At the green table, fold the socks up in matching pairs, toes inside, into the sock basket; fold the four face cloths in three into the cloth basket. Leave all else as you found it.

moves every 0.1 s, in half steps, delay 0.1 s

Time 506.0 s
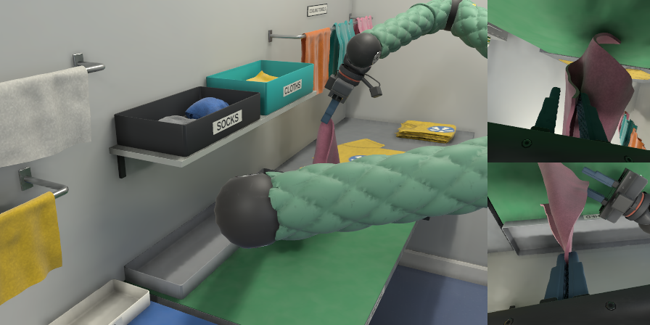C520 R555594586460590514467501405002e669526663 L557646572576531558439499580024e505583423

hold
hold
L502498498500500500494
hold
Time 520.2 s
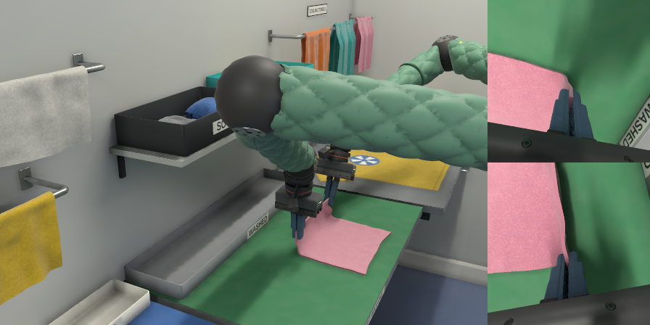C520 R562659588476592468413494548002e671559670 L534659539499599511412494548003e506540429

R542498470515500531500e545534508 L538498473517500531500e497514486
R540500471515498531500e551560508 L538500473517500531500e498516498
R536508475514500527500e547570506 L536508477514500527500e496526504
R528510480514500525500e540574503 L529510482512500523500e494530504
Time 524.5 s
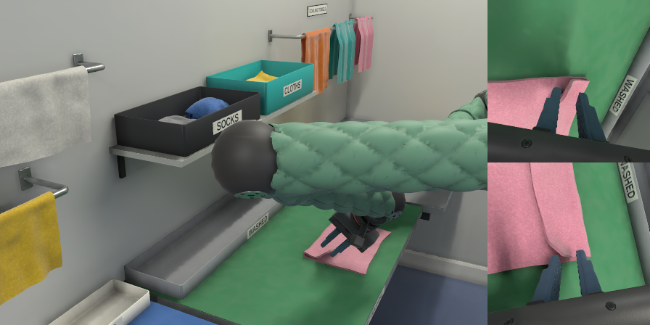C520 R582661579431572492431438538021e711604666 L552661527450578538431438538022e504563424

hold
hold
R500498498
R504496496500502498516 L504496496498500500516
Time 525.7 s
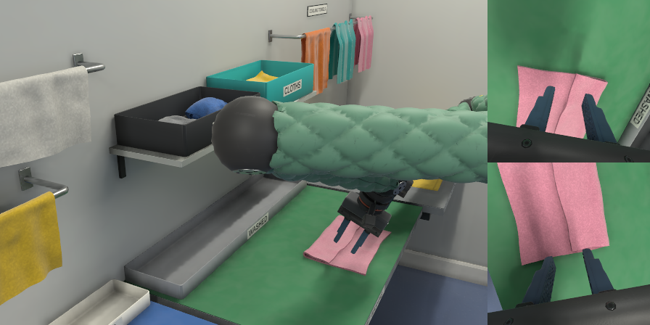C520 R590657572458591501419463545037e697610665 L562656522467593519419462544038e504554426

R522510476501512466500e447572468 L527510482486496475500e500498496
R522514476499512466500e460604451 L527512484486496475500e500506496
R522516476501512466500e467624437 L529514484488496475500e501514492
R522512476501510468500e470626426 L527512484488496475500
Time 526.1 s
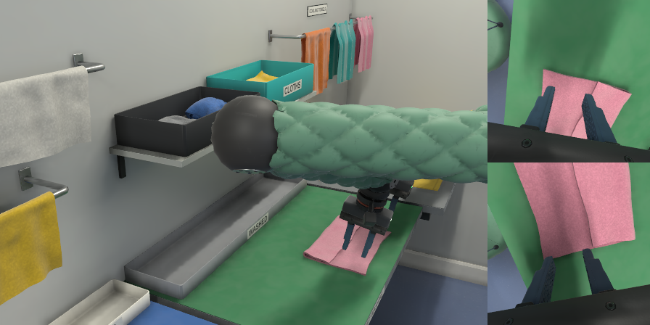C520 R594659567482598504416482552037e687623659 L567659519484598508412482544038e504554425

R515508485500508480500e484584447 L517506489493496485500
R505502494 L507502493498498494500
hold
hold
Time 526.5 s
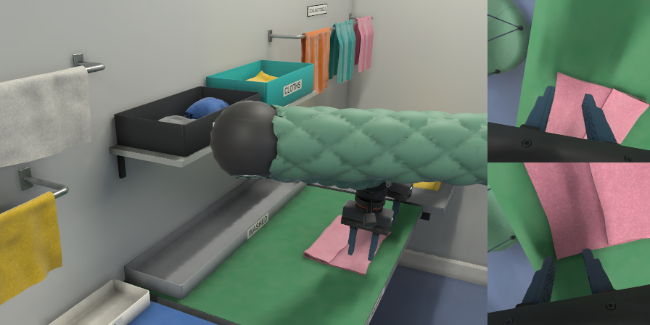C520 R596661565494600504417493556037e684640649 L570661518493600504410492543038e504555424

R503522494 L502522498
R507544491502502500500 L504544496500498500500
R507544493 L504544496
R506530496500502500500 L502528498500498500500
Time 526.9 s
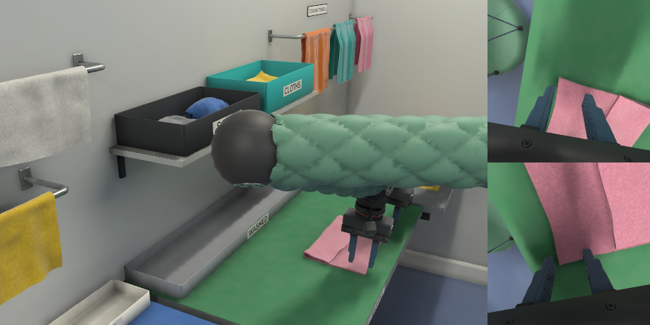C520 R597667564494600505418492556037e685642648 L570667517493600503410493542038e504559425

R504518496 L502520498
R502514498 L502516498
R500508498
hold
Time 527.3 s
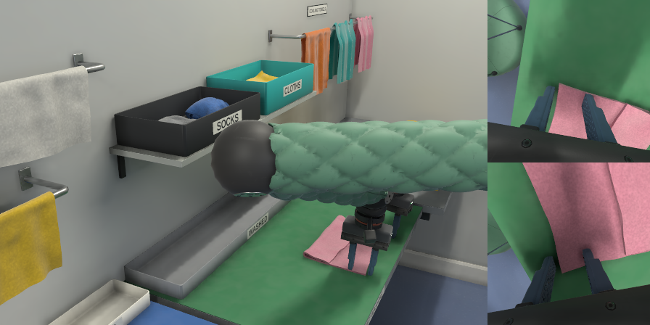C520 R598671564494600504418492557038e688644647 L570671517493600503409493542038e504563426

hold
R500504498500500500495 L502504498500500500495
hold
hold
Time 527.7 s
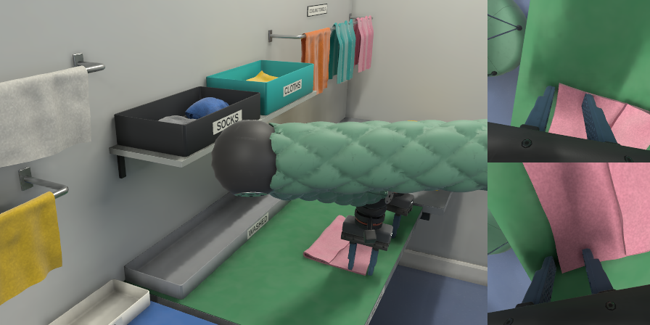C520 R598671564494600504418493557033e688644647 L570671517493600503409493542038e504563426

R502502498500500500495 L502502500500500500495
hold
R502502498500500500495 L502502498500500500495
hold
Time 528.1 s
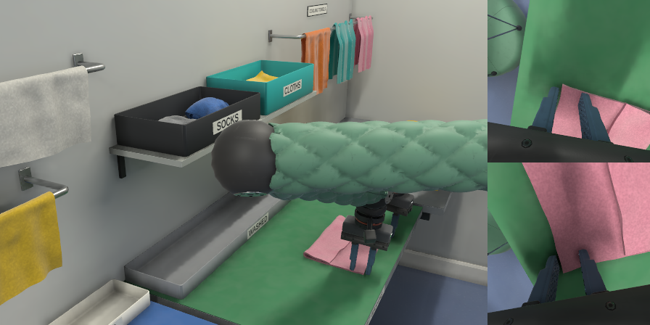C520 R597671564494600504418493557024e688644647 L570671517493600503409492542024e504563426

R502502498500500500495 L504502498500500500495
hold
R504502498500500498495 L506502496500500498495
hold
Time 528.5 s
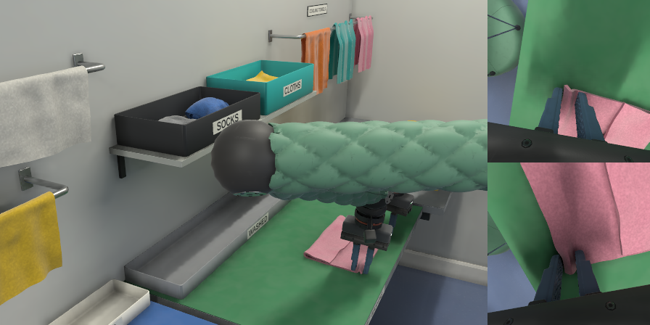C520 R597671564493600505418492557014e688644647 L570671518492600503409492542015e504563426

R504504496500500498495 L506502496500500498495
hold
R506504496500500498497 L506504496500500498497
hold
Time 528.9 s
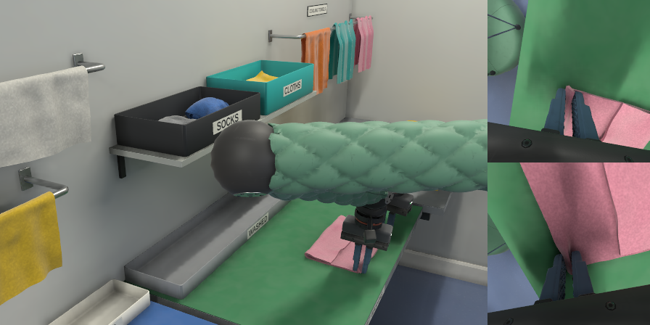C520 R597671564493600505418492557006e687644647 L570671518493600504409492542007e504563426

R506504496498500498497 L504504496500500498497
hold
hold
hold
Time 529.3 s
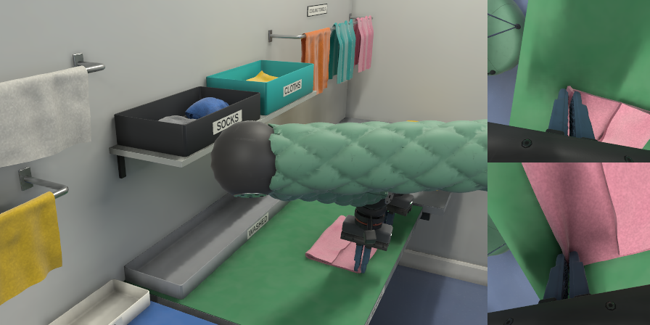C520 R597671564493600505418491557004e688644647 L570671517493600504409492541005e504563426

hold
R506504496500498498505 L506504496498500498505
Le501500510
hold
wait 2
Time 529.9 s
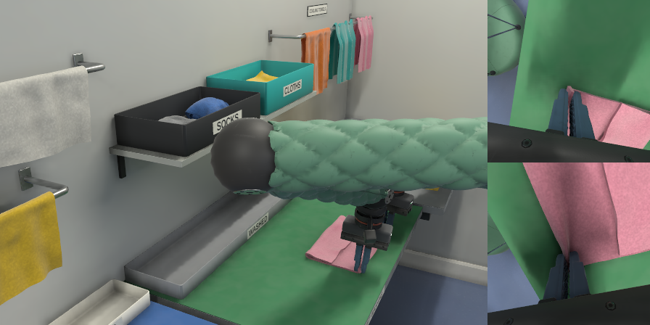C520 R597671564493600505418491557004e688643647 L570671517493600503409492541005e504562427

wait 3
R500486500493498489500 L500486500495506488500
R494468502488494479500 L494468502490510479500
R485460507486496477504 L485460507488508477504
R479460512486498477500e453474514 L477460514488504477500
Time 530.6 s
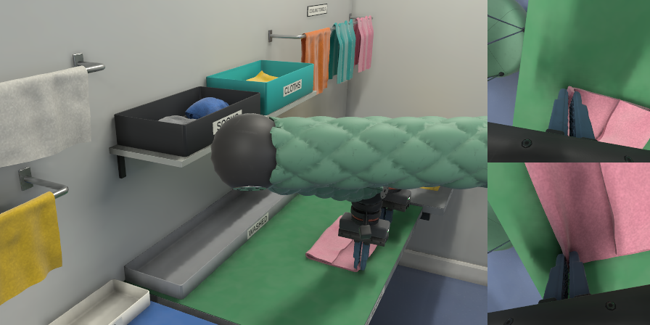C520 R597668565500600501417500555004e685643648 L570668518500600500411500545004e504560425

R471462518484498477500e450454524 L471462518488502475500
R466466521484498477500e450444528 L466466521488500475500
R462472523484500477500e450436528 L462472523488500477500
R462478525486500479500e452434526 L460480523488500477500
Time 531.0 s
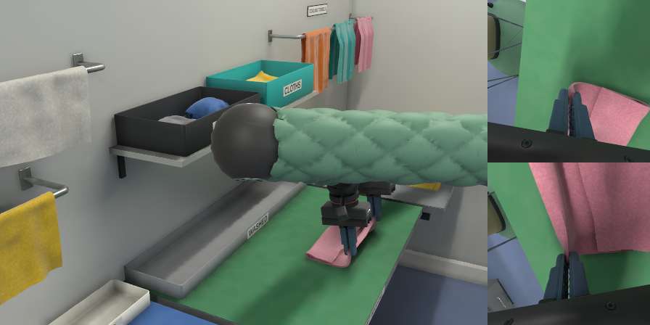C520 R591660568516598490417519553004e676634652 L563660522517598491413519546004e504555423

R460484527486500479500e454438522 L458486526488500477500
R460490525486502477500e455450514 L458492526488500477500
R462500523486502477500e454460506 L462502523488500477500
R464506523486500479500e458466503 L464508521488500477500
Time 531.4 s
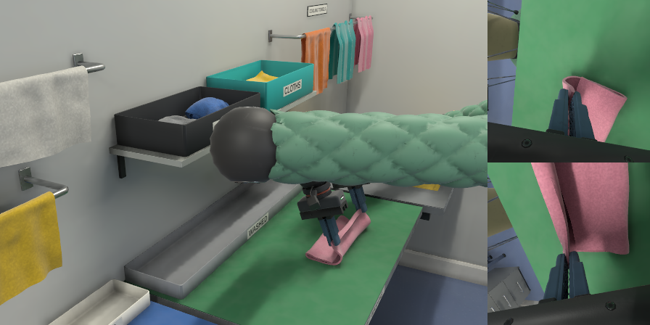C520 R582658574532593480422537550004e667622657 L555657528533593483418537543004e504558425

R469514519486500479500e458470501 L471516518488500477500
R477518514486500479500e458474497 L477520514488500477500
R483524511486500477500e459478495 L483526509488500477500
R489526509486500479500e461482493 L487526507488500479500
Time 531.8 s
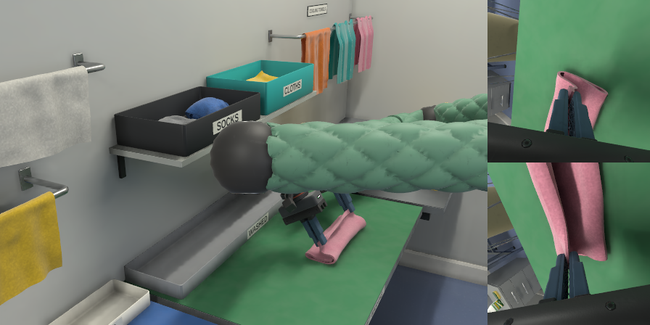C520 R575661579546584471430554546004e659614658 L548661532548584475426555539004e504565430

R494518502e473492494 L494518502493500487500
R498504500498500496500
hold
hold
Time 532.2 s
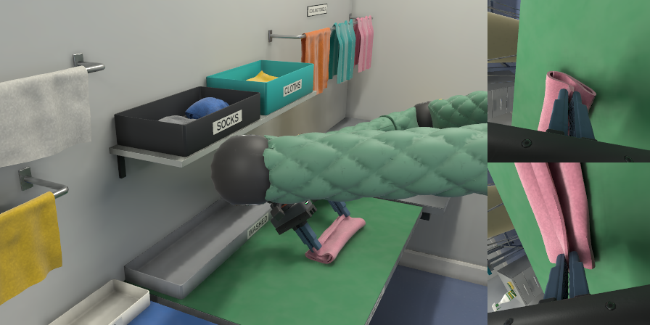C520 R573665580554577466435564542004e656611658 L546665533557577470432564536004e504570434

L500498498
hold
R500498498500500500522 L500498498500500500522
hold
